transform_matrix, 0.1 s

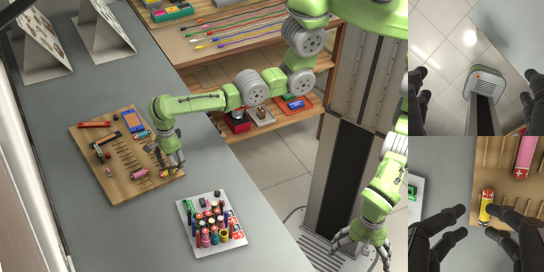R 505 -418 72, 0 7 -100, -23 -97 -6, 26, tips 19 -21 147, 18 21 147, -18 20 146, -18 -20 146. L 491 273 160, 0 0 -100, 31 -95 0, 126, tips 18 74 147, 18 -74 147, -18 -74 147, -18 74 147. Base. Camera 1392 463 1415, -55 -46 -70, -63 78 -1
right matrix: 0.973 -0.230 0.000 0.505 -0.229 -0.971 0.066 -0.418 -0.015 -0.064 -0.998 0.072; gripper: 0.026; thumb: 0.019 -0.021 0.147; index: 0.018 0.021 0.147; middle: -0.018 0.020 0.146; ring: -0.018 -0.020 0.146
left matrix: 0.951 0.308 -0.002 0.491 0.308 -0.951 -0.002 0.273 -0.002 0.001 -1.000 0.160; gripper: 0.126; thumb: 0.018 0.074 0.147; index: 0.018 -0.074 0.147; middle: -0.018 -0.074 0.147; ring: -0.018 0.074 0.147
base: 0.000 0.000 0.000

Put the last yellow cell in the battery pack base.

right matrix: 0.938 -0.347 -0.004 0.503 -0.347 -0.938 0.002 -0.433 -0.005 0.000 -1.000 0.067
left matrix: 0.951 0.308 -0.002 0.491 0.308 -0.951 -0.003 0.273 -0.003 0.003 -1.000 0.160
